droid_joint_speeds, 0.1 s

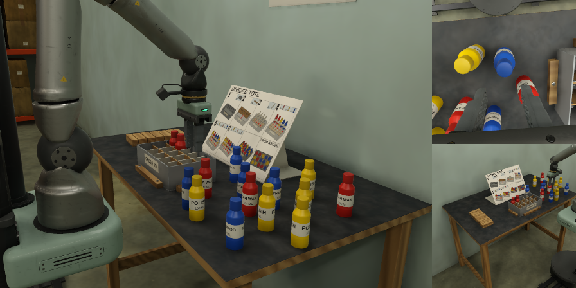R joints 14 -2 16 131 1 51 1, 369 16 184, 0 0 -100, 0 100 0, 42. Torso joints 522. Base. Camera -97 -867 482, 50 82 -28, 86 -52 1

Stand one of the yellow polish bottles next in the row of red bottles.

[0.23, 0.01, -0.30, 0.22, -0.02, -0.22, -0.52, 0.62, 0.000, 0.000, 0.000, 0.00]
